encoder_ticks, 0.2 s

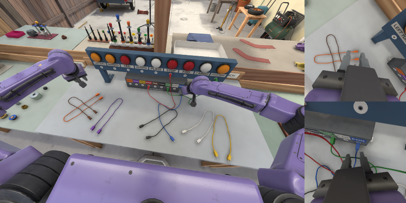R joints 94 48 73 105 -98 -61 64, 585 -146 80, 48 18 -86, 36 -93 0, 29. L joints 142 84 41 111 -83 -94 95, 516 485 191, 39 32 -87, 64 -77 0, 30. Torso joints 740. Base. Head 7 56. Camera 120 9 624, 55 7 -83, 12 -99 0
3118,2589,2877,3247,937,1351,2772,29,3663,2999,2518,3306,1098,981,3131,30,740,0,0,2048,2128,2686

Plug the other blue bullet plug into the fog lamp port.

3111,2650,2899,3292,1005,1390,2552,29,3660,3000,2516,3307,1093,986,3132,30,743,0,0,2048,2128,2686
